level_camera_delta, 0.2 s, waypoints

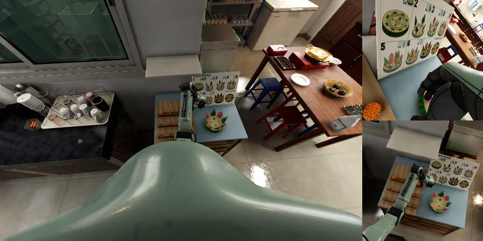R 124 796 588, -6 98 -18, 88 14 45, 44, tips 19 24 149, 31 88 150, 8 88 150, -14 49 80. Camera 952, 0 86 50, 100 0 0

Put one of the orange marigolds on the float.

R472507514496483495499t500500500i500499500m500499500r500500499
